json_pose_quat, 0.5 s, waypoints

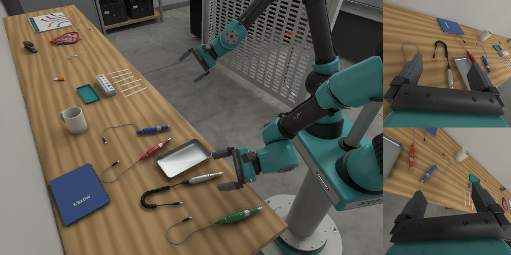R 613 -288 255, 86 17 -48, 48 -55 68, 94. L 598 160 154, 95 -14 -28, -6 -96 27, 94. Camera 759 630 783, -12 -73 -67, -98 18 -1
{"right": {"position": [0.613, -0.288, 0.255], "rotation": [0.175, 0.737, 0.443, 0.480], "gripper": 0.094}, "left": {"position": [0.598, 0.160, 0.154], "rotation": [0.128, 0.798, 0.054, 0.586], "gripper": 0.094}}

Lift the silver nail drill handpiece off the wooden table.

{"right": {"position": [0.692, -0.172, 0.288], "rotation": [0.071, 0.604, 0.684, 0.404]}, "left": {"position": [0.598, 0.161, 0.154], "rotation": [0.129, 0.798, 0.053, 0.586]}}
